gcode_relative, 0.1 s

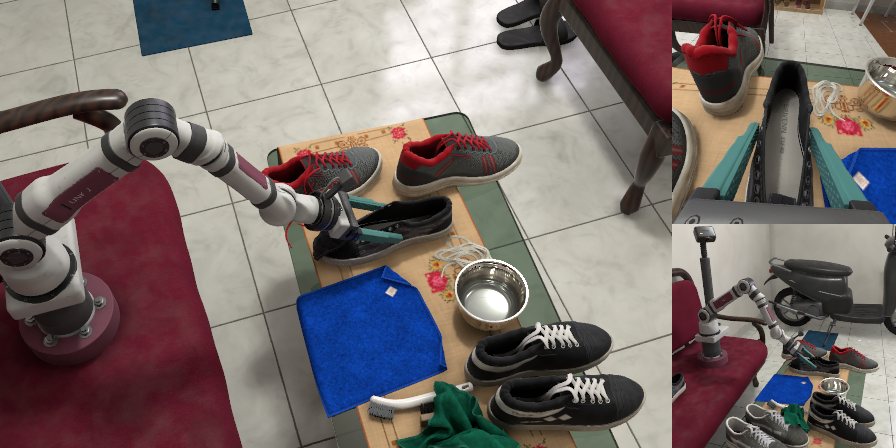R 602 -23 506, 81 1 -59, 0 -100 -1, 61. Camera 305 -814 1712, 14 56 -82, 96 -29 -3

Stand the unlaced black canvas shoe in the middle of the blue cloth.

G91 G1 X0.0 Y0.0 Z0.0 A0.0 B0.0 C0.0 S51.7
